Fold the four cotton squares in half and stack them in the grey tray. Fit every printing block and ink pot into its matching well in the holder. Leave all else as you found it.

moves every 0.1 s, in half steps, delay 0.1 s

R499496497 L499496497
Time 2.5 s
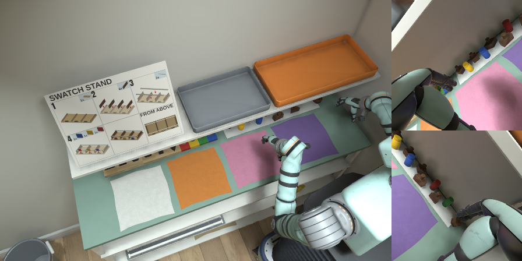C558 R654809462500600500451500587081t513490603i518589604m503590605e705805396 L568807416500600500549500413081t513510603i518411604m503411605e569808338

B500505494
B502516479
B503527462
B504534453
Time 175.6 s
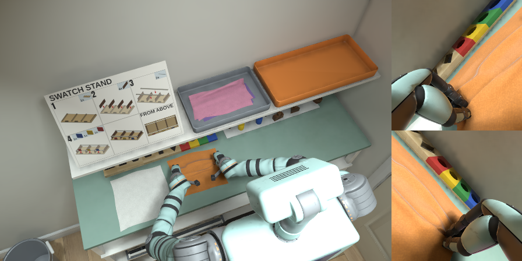C558 R511858427495599513469486594000t514528605i518541605m504540606e584782383 L464858412495599513531514406000t513473605i518460605m503461604e456791317

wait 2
Li498507497
Lt500487496i498508497m501502499
hold
R502502501
R502500501 L500498500
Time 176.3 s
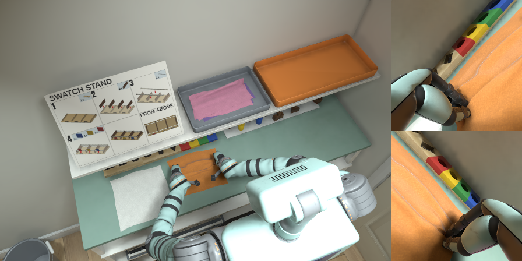C558 R511858427495599513469486594000t514528605i518541605m504540606e584782383 L464858412495599513531514406000t513472605i519460605m504461604e456791317

R502498501 L498496499
R503494499 L498494499
R503490497 L500490500
R501486498 L501486498
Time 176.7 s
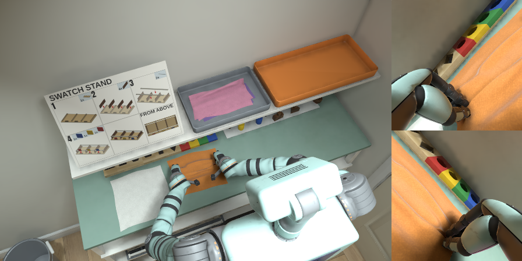C558 R511857428495599513469486594000t514528605i518541605m504540606e585782384 L463857412495599513531514406000t513471605i518460605m504462604e455791317

R501484498e505492510 L501482496
R501480496 L501480496
R503480497 L503480497
R503480499 L503480497
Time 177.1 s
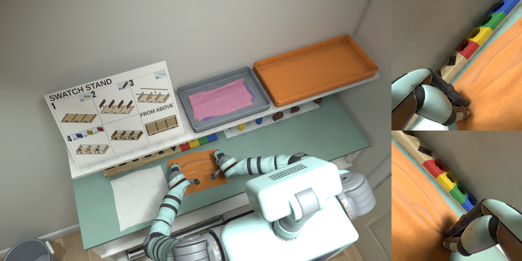C558 R511854427495599513469486594000t514528605i518541605m504540606e586781385 L463854412495599513531514406000t513471605i518460605m504462604e454791316

R503478497 L504476495
R505474493 L505472493
R508468490502500501500 L505468491502498501500
R511464489 L509464488
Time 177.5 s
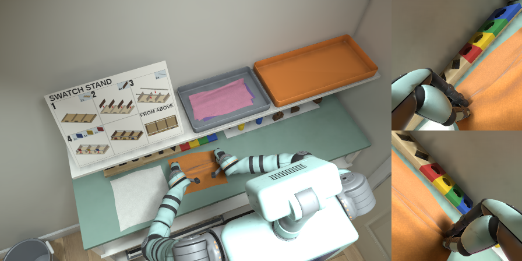C558 R511849427495599513469486594000t514528605i518541605m504540606e589781386 L464849411495599513531514406000t513471605i518460605m504462604e453791314

R511462487502500501500 L510464485502500501500e488496487
R509462486504498501500 L510462485
R511462487 L509462486502500501500
R511464487502500501500e517496506 L511464487504500501500
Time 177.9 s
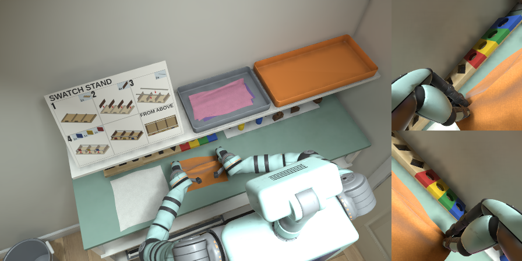C558 R513841424494599515468484593000t514528605i518541605m504540606e595781387 L466841408495599515531516406000t513471605i518460605m504462604e451790310

R508472490 L508472490
R504482495 L505480493
R503490497
hold
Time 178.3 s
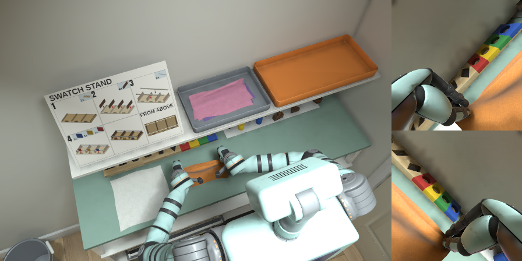C558 R515836423494599516468483593000t514528605i518541605m504540606e598781388 L467836407494598516531517407000t513471605i518460605m504462604e450791308

hold
hold
hold
hold
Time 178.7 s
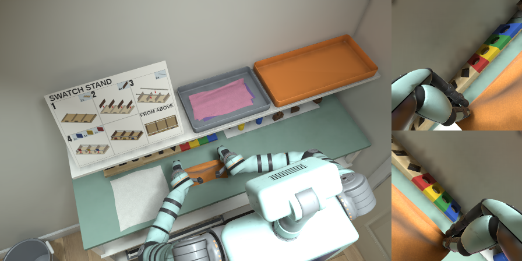C558 R515836422494599516468483593000t514528605i518541605m504540606e598781388 L467836407494598516531517407000t513471605i518460605m504462604e450791308

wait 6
R506492496502500501500 L506490496
R510482491 L510480491502498501500
R517468485504498501500 L517468483504498501500
R523458479506498502500 L523458479506498502500
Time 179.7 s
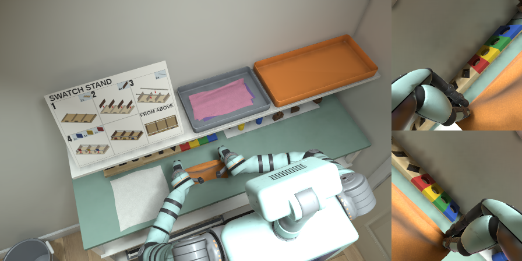C558 R516834422494598517469482593000t514528605i518541605m504540606e600781388 L468834406494598517532518407000t513471605i518460605m504462604e451791307

R528454477506500500500e532498500 L526452478506498502500
R528452478506500500500e532496501 L528452477504500501500
R527452480504498501500 L527450480506500502500
R528452483504498501500 L525452484506498502500
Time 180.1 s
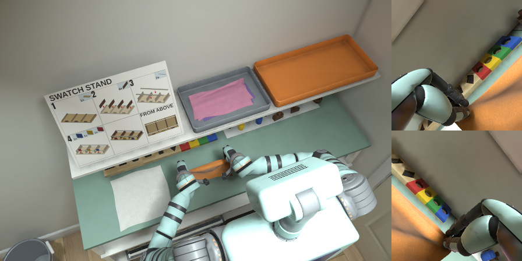C558 R521824417492597521468478592000t514528605i518541605m504540606e607781388 L473824401493598520532522408000t513471605i518460605m504462604e453793303

R528452489506500500500 L526452488506498502500e512508502
R526450493506500502500 L529450492506500502500
R527450496506500502500e526490504 L529450496506500502500
R528450500506500502500e525486507 L528448500506500502500
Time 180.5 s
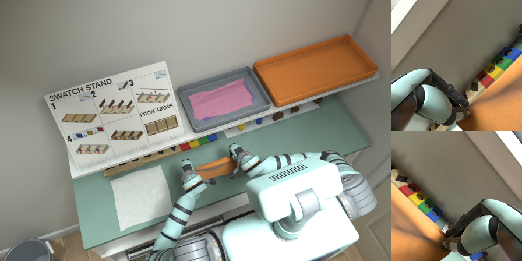C558 R527814415491597524467474591000t514528605i518541605m504540606e614780387 L479814399491596525533526409000t513471605i518460605m504462604e456795303

R527450502506500502500e524486505 L527448502506500502500
R529448503506500500500e523488502 L527450502506500502500
R527448502506500500500e522488504 L527448502506500502500
R528450500506502502500e522488504 L528448500506500502500
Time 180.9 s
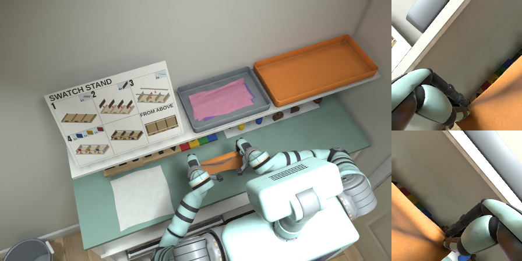C558 R533803416489595529467470590000t514528605i518541605m504540606e620777388 L485803399490595529532531410000t513471604i518460605m504462604e461796307

R527450502507502503500 L530448501506500502500
R527450502506500500500 L529450503506500502500
R527448502506500500500 L526450504506500502500
R526448504506500502500 L526448504506500502500e515494538
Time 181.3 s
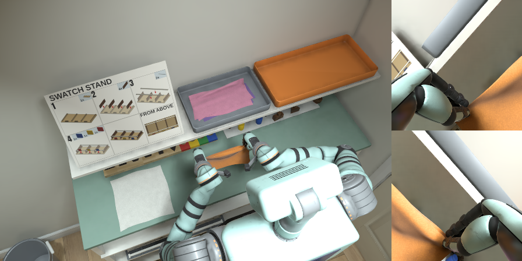C558 R539792417488594533468465588000t514528605i518541605m504540606e625775389 L491792400488594533532535412000t513471604i518460605m504462604e468798313

R524448505507500503500e522478509 L525448503507500503500e495484547
R523448507507500503500e520476510 L523448507507500503500e491478550
R521448508507500503500e518476509 L521448508507500503500e501480548
R521448508507500503500e516476508 L521446508507500503500e505478547
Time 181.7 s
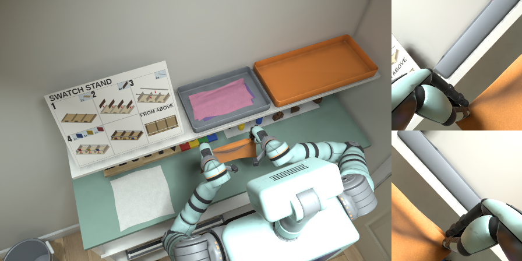C558 R545781418486592537469460586000t514528605i518541605m504540606e630770391 L497781402486592538531540414000t513471604i518460605m504462604e469795322

R522446509508502501500e516476508 L523446507507500503500e513480546
R521448508508500501500 L522448509507500503500e524484539
R516458504506500502500 L517458506506500502500e525488531
R510464502506500502500e484546475 L514466503504500501500
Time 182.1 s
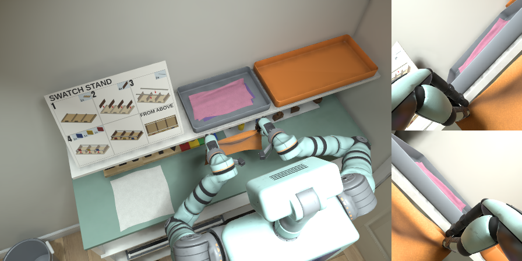C558 R549769421484589543470455584000t514528605i518541605m504540606e634764392 L501769405484589543530545416000t513471604i518460605m504462604e473791332

R501464503506498502500e423638421 L511468504504500501500
R510464508506500502500e373662389 L509466505506500500500
R518462513506504500500e380604417 L509458510506500500500
R517458517e416536472 L509452516504500501500
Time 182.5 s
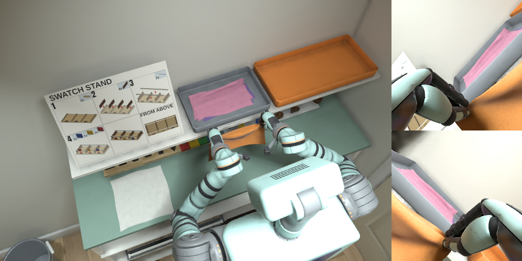C558 R552761423482587545470452582000t514528605i518541605m504540606e619786379 L505762406483588545530548418000t513471604i518460605m504461604e477789337

R510452523 L508450524
R505458526 L508456524
R504470519 L504470517
R502482507 L502482507
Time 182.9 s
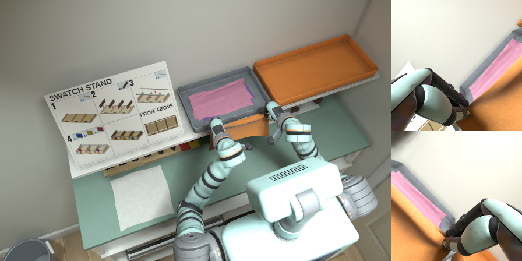C558 R554752428483587546471450582000t514528605i518541605m504540606e605789379 L506752412483587546529549418000t513471604i518460605m504461604e483783345

hold
R498494495
hold
hold
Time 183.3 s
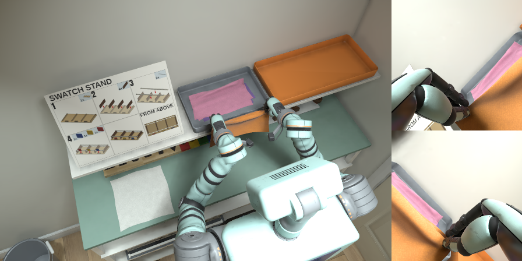C558 R554750429483587547471450582000t514528605i518541605m504540606e604788380 L507750413483587547529550418000t513471604i518460605m504461604e484782347

L500498500
hold
R499498497
hold
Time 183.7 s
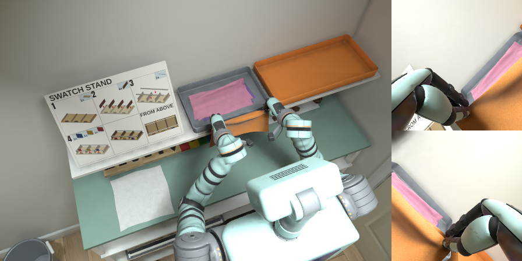C558 R554750429483587547471450582000t514528605i518541605m504540606e604788380 L507750413483587547529550418000t513471604i518460605m504461604e484782347

hold
R499496497
hold
hold
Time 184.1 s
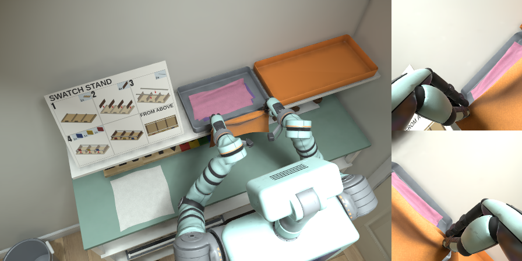C558 R554750429483587547471450582000t514528605i518541605m504540606e604788380 L507750413483587547529550418000t513471604i518460605m504461604e484782347

hold
hold
hold
hold
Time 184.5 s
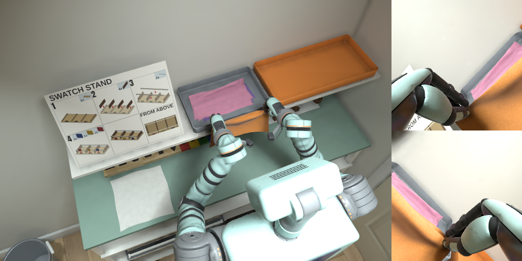C558 R554750429483587547471450582000t514528605i518541605m504540606e604788380 L507750413483587547529550418000t513471604i518460605m504461604e484782347

hold
hold
hold
R497498503 L497496503
R494496510498500499500 L492496510498500499500
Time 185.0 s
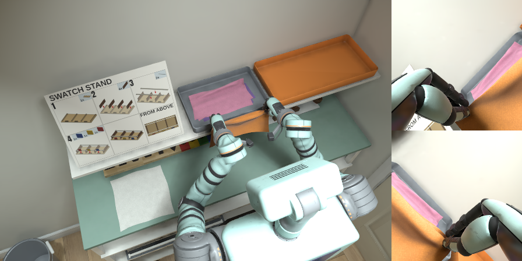C558 R554751429483587547471450582000t514528605i518541605m504540606e604788380 L506750413483587547529550418000t513471604i518460605m504461604e484782347

R488496521496500499500 L487498523496500499500
R483496532494500498500 L483498532496500499500e478480517
R481496538494500498500 L481496538494500498500e468472522
R481494538494500498500 L481498538494500498500e464468522
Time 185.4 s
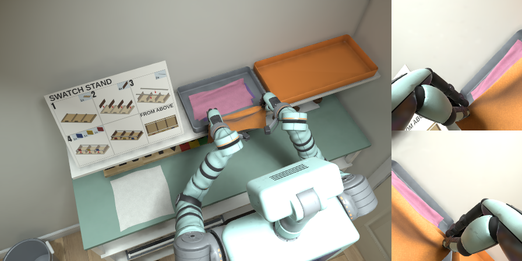C558 R551750436484589544470454583000t514528605i518541605m504540606e602785383 L504750419483588544530547417000t513471604i518460605m504461604e481779349

R482494536496500499500 L482496536494500498500e457466522
R483496534496500499500 L483496534495502496500e457462522
R485496533494500498500 L483496532495502496500e459462518
R485496533494500498500 L485496533494500498500e461460517
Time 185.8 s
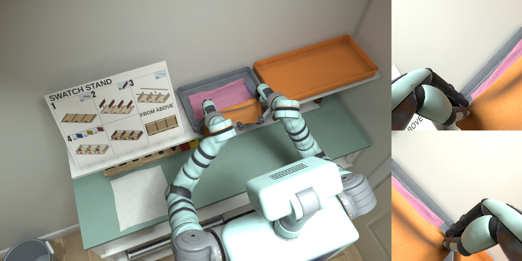C558 R548750444486591540470458585000t514528605i518541605m504540606e600781388 L500750428486591540530542415000t513471604i518460605m504461604e473772354

R486498531496500499500 L486498531496500499500e466460517
R489500530496500499500 L487500529496500499500e476468512
R489500528496500499500 L489500528495500496500e488476510
R490500526496500499500 L490500526495500496500
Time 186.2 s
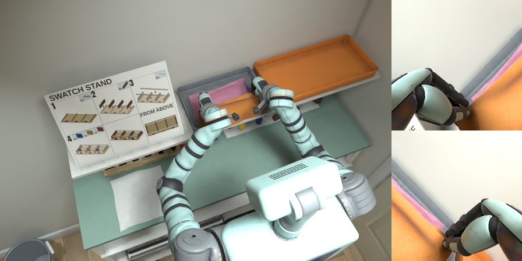C558 R545751452487593536469462587000t514528605i518541605m504540606e598776392 L497751436486593535531538413000t513471604i518460605m504461604e467764358

R488500525494500498500 L489500524496500499500
R488500525494500498500 L489500524496502499500
R490502526496500499500 L490502526494502498500
R490502526496500499500 L490504526494500498500
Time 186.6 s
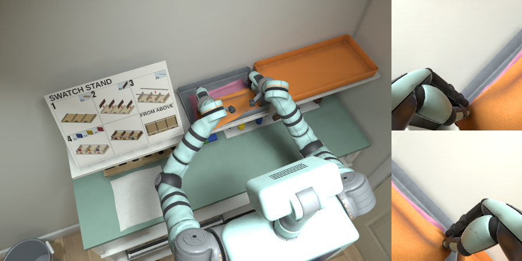C558 R542752459489594531468467589000t514528605i518541605m504540606e596772395 L494752442488594532532534411000t513471604i518460605m504461604e466760360

R490504526496500499500 L491504524496500499500
R491508522496500499500 L491506522498500499500
R492510521 L492510521498500499500
R491512518 L491514518
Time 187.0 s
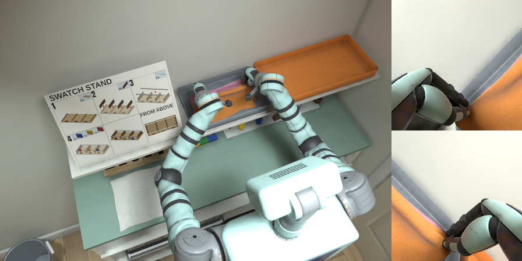C558 R540754465490595528468470590000t514528605i518541605m504540606e595769398 L493754448489595528532530410000t513471604i518461605m504461604e466756362

R491514518498500499500 L492514516499500497500
R493514519 L492514516
R493516519 L491516518498500499500
R493516519498500499500 L493516519
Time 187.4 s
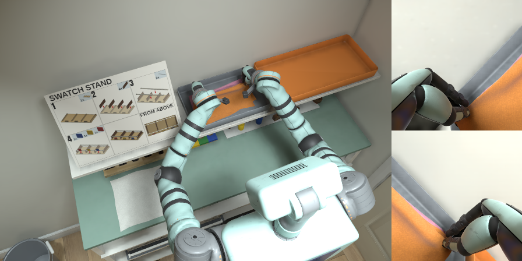C558 R538758470491596527468471590000t514528605i518541605m504540606e595768399 L491758453490596527533529410000t513471604i518461605m504461604e466755362

R493514519 L493514519
R491514518 L491516518498500499500
R493514519498500499500 L492516516
R493514519 L494514517498500499500
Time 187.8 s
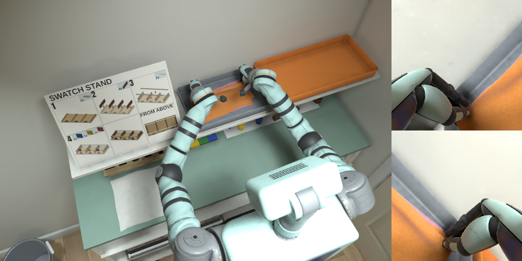C558 R536762474491596526468473591000t514528605i518541605m504540606e594766400 L489763458491596525533527409000t513471604i518461605m504461604e467753363

R492512516 L494512515
R493510512 L493510512
R496508511 L494508510
R496506509 L495508509
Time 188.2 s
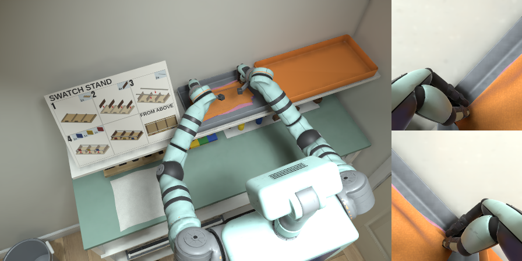C558 R535766479491597525468474591000t514528605i518541605m504540606e593765400 L487766461491597524533526409000t513471604i518461605m504461604e468751364

R498504506 L498504506
R497502501 L499500502
R498498499 L498498499
hold
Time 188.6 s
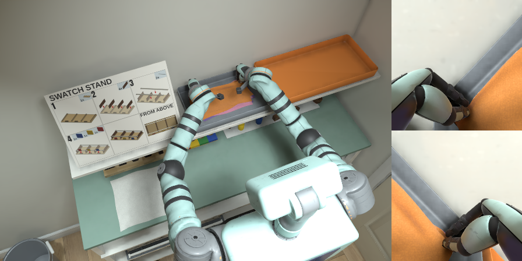C558 R534768480491596525468474591000t514528605i518541605m504540606e593764401 L487767463491597524533526409000t513471604i518461605m504461604e469750365

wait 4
R500496496 L498496495
hold
hold
hold
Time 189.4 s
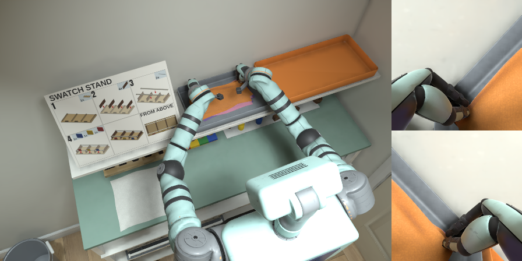C558 R534767480491596525468474591000t514528605i518541605m504540606e593764401 L487767463491597524533526409000t513471604i518461605m504461604e468751365

Rt500513496i499495498m500496498 Lt501489497i499505498m499501500
Rt499506498i500502500m499504499 Lt500496499i499497500m499494501
Rt499499499i501512501m499512499 Lt500503500i500488501m499487501
Rt499496500i501513501m500512499 Lt500506500i500486501m500487500
Rt499494500i501515500m500512500 Lt500507500i500486499m500489500
Rt500496500i500507499m500506500 Li500492499
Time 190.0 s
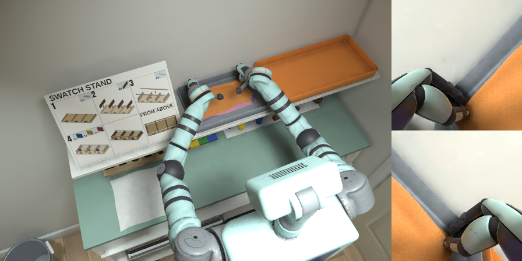C558 R534767480491596525468474591008t513528604i518548606m503549605e593764401 L487767463491597524533526409007t513472604i518453606m503451605e469751365

Ri500502499 Lt500502500
hold
hold
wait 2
R499494497 L498496499
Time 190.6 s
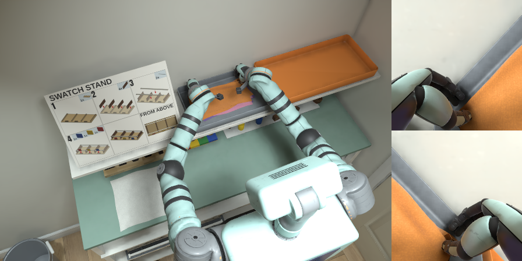C558 R534767480491596525468474591018t513524604i518555605m503555605e593764401 L487767463491597524533526409018t513476604i518445605m503445605e469751365

R498492499 L499494502
R499490504 L499490504502500501500
R497486507502500501500 L496486505
R496482505504500501500 L497482503504500501500
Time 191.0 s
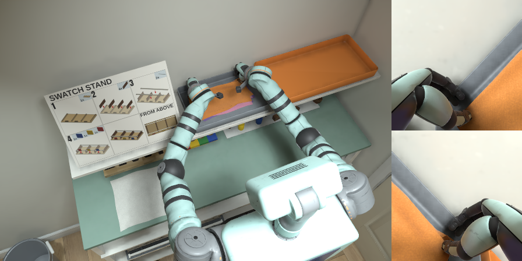C558 R534766481491596525468473591018t513524604i518555605m503555605e592763401 L486766464490596525533527409018t513476604i518445605m503445605e469749365

R498478499504500501500 L497478501
R501470496504500501500 L500470496504500501500
R504466491504500501500 L502466488504500501500
R506462479504500501500 L506464479504500500500e487494499
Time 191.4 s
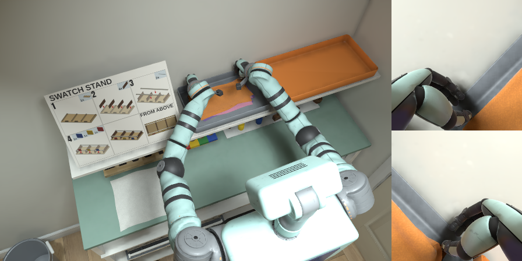C558 R534761482490596527468471590018t513524604i518555605m503555605e592761402 L486761465489596527532529410018t513476604i518445605m503445605e469748366

R510462468504500501500 L510464469504500501500
R515466454504500501500 L515466454504500501500
R520472441504500501500e517522489 L520470441504500501500
R522476431 L522476431504500501500
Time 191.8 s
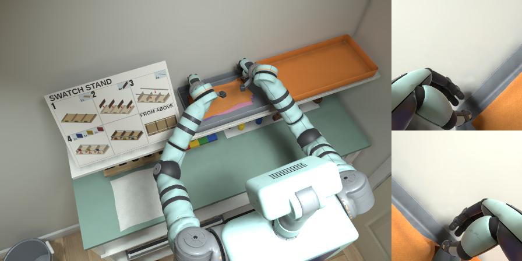C558 R536754474488595531468467589018t513524604i518555605m503555605e593763401 L489754457489595531532532411018t513476604i518445605m503445605e466749365

R522482425503500499500 L522482425504500501500
R517490421503500499500 L520490420
R514496418502500501500 L515496416500500500500e500544477
R511500414 L513500415e502546473
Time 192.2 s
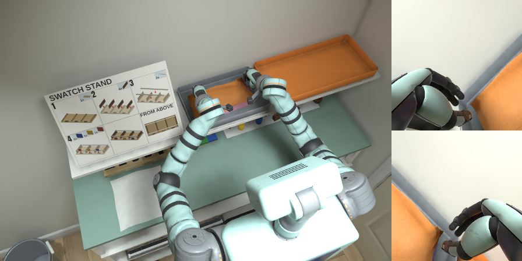C558 R541751458488593533468464588018t513524604i518555605m503555605e596771397 L493751441488593534532536412018t513476604i518445605m503445605e464759360

R510504412500500500500 L511504414499500502500
R511506410 L512506413501498503500e506544472
R512506413500500500500e485536462 L512506413e504538474
R508508417e498526471 L508508417500500500500e520548469
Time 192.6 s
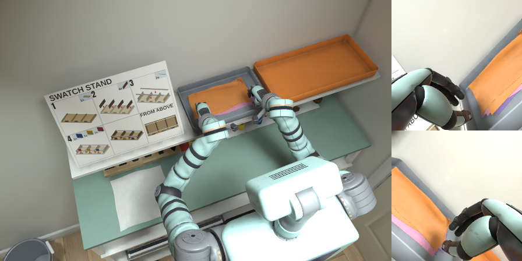C558 R544752439487593535469463587018t513524604i518555605m503555605e594780388 L496752422487593535532538413018t513476604i518445605m503445605e465769353

R500514423e501522475 L502514423
R486526435497500497500e503518480 L488528436494500500500
R471536446493500497500e502514484 L475538448492498499500
R463546456491500496500e506510490 L465546457490498498500
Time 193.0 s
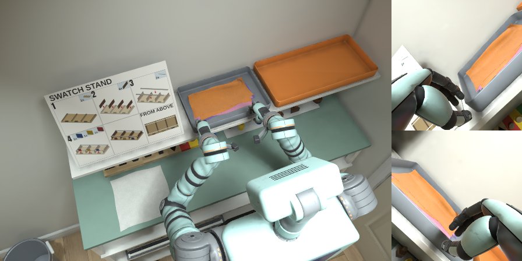C558 R543757424488593534469463588018t513524604i518555605m503555605e595786382 L495757407488593534531536412018t513476604i518445605m503445605e468780345

R459550461491500496500e506508490 L459552461490500498500
R458556465491498496500e504512484 L458556465491500496500
R457560466491498496500e502512484 L458558469491500496500
R458564471490500498500e503510486 L457564473493500497500
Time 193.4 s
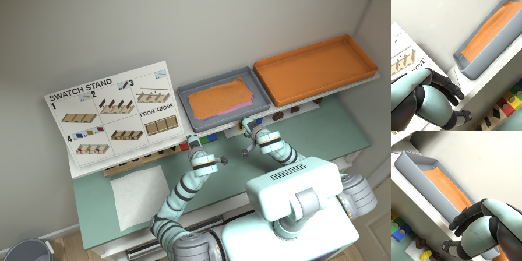C558 R533769415490595528468470590018t513524604i518555605m503555605e596788379 L486770398490595528532530410018t513476604i518445605m503445605e459786332

R458564475492500499500e504506491 L456566475493500497500
R457566477492500499500e501506492 L456566475491500496500
R459564478492498499500e497504492 L459564478491500496500
R470546482494498498500e495502496 L470548484494500498500
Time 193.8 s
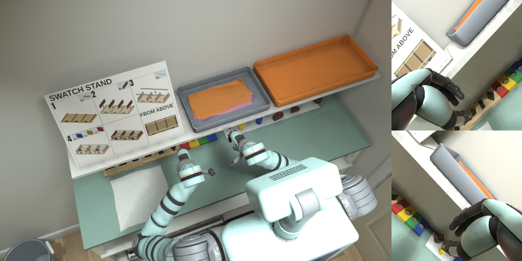C558 R524785410492597522468476592018t513524604i518555605m503555605e596790377 L476785393492597522533523408018t513476604i518445605m503445605e446786316

R483526489496500499500 L483526489
R494510493 L494510493497500501500
hold
R504498500
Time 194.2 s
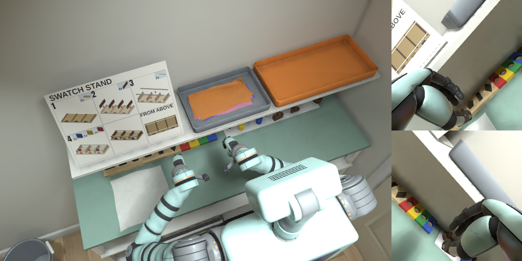C558 R520790408493598520467479592018t513524604i518555605m503555605e595790375 L472791391493598519533521408018t513476604i518445605m503445605e442785308

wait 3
L503498499
R503496499
hold
hold
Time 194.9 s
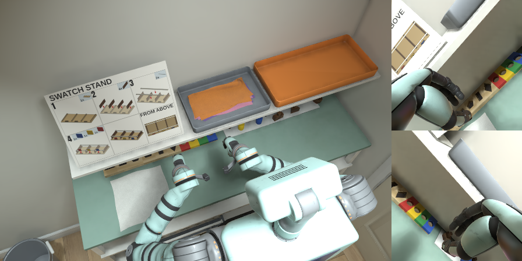C558 R520790408493598520467479592018t513524604i518555605m503555605e595790376 L473791391492598519533521408018t513476604i518445605m503445605e442785308

R503498499 L503496499 E502500
E518503
E546508
E580514
E609519
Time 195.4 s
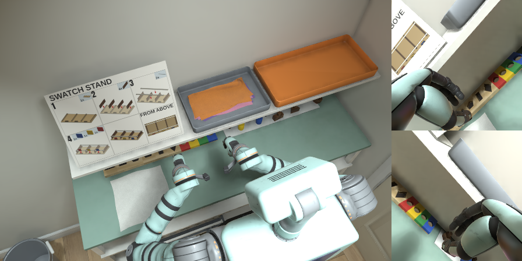C558 R520790408493598520467479592018t513524604i518555605m503555605e595790376 L473791391493598519533521408018t513476604i518445605m503445605e442785308

E626522
E627522
E612519
E584514
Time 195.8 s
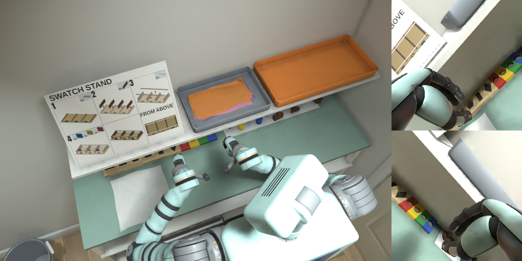C558 R520790408493598520467479592018t513524604i518555605m503555605e595790376 L473791391493598519533521408018t513476604i518445605m503445605e442785308

hold
hold
hold
hold
